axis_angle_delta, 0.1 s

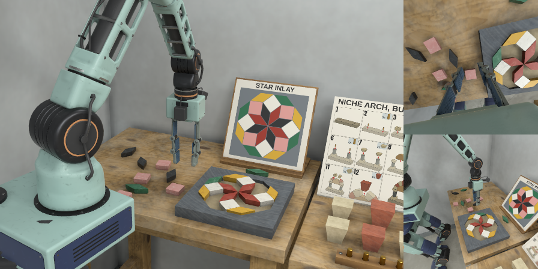R 474 34 93, 0 0 -100, 26 -97 0, 43. Base. Camera -520 -667 652, 78 51 -37, 55 -83 2

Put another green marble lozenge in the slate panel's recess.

position: -1.6 5.2 0.0; rotation: 0.02 0.12 0.99 2.4
base: 0.0 0.0 0.0
